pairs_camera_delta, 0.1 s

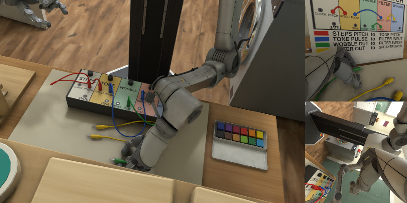R -282 -245 794, 80 59 8, 44 -68 59, 39, tips 13 13 128, 16 89 130, 6 47 80, -11 44 72. L -89 162 755, -70 35 62, 17 -76 62, 17, tips 16 -28 122, 17 -74 124, 7 -47 80, -11 -43 71. Base. Camera 1466, 10 -62 -78

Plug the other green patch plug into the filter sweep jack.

R: position x=+0 y=+0 z=+0 rotation rx=+0.0 ry=-0.1 rz=+0.1 | L: position x=+0 y=+0 z=+0 grip=-3 thumb thumb_x=+0 thumb_y=-2 thumb_z=+0 index index_x=+0 index_y=+2 index_z=+0 middle middle_x=-1 middle_y=+0 middle_z=+0 ring ring_x=+0 ring_y=+0 ring_z=+0
